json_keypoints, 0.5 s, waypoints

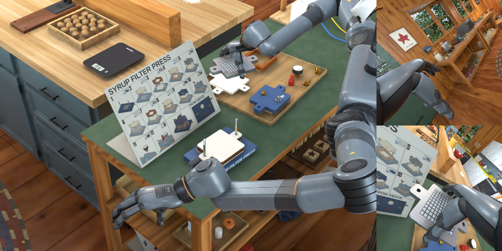R 543 -313 193, 0 0 -100, 72 -69 0, 96, tips 21 -13 122, 31 124 113, 6 120 117, -19 120 115. L 548 511 270, 38 24 -89, -77 -46 -45, 96, tips 17 13 122, 29 -106 123, 6 -107 125, -18 -107 121. Base. Camera 111 1253 1294, 28 -71 -65, -94 -35 -3
{"right": {"points": [542.7, -313.1, 312.5, 501.2, -272.8, 192.4, 585.1, -352.9, 192.6], "thumb": [20.8, -12.9, 121.5], "index": [31.0, 123.7, 113.3], "middle": [5.6, 120.2, 117.2], "ring": [-19.3, 119.6, 114.5]}, "left": {"points": [502.6, 481.3, 376.8, 503.8, 484.1, 243.6, 592.7, 537.1, 296.0], "thumb": [16.9, 12.7, 121.9], "index": [29.1, -106.0, 123.5], "middle": [5.6, -106.9, 124.6], "ring": [-18.0, -107.0, 121.0]}, "base": [0.0, 0.0, 0.000]}

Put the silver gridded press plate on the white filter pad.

{"right": {"points": [526.7, -187.7, 312.2, 477.0, -157.6, 192.3, 577.3, -216.0, 192.1], "thumb": [17.4, 21.6, 126.8], "index": [29.6, 108.6, 120.5], "middle": [6.6, 101.5, 121.0], "ring": [-17.6, 105.1, 119.9]}, "left": {"points": [501.8, 482.0, 376.4, 503.0, 484.8, 243.2, 591.9, 537.8, 295.6], "thumb": [16.8, 12.6, 122.0]}}
